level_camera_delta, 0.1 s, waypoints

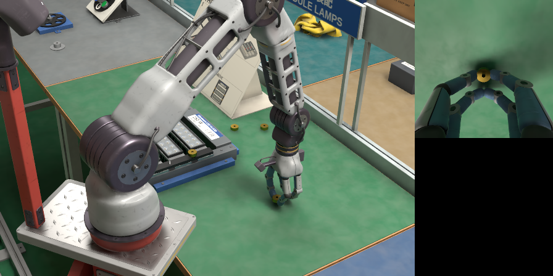R 206 1104 1354, 0 100 -1, -45 0 89, 18, tips 18 -17 146, 18 17 146, -18 6 142, -18 -6 143. Base. Camera 1128, 0 56 83, 100 0 0

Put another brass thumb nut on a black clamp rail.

R488466504501500500486t500513495i500481493m500493497r500508497 B500500500
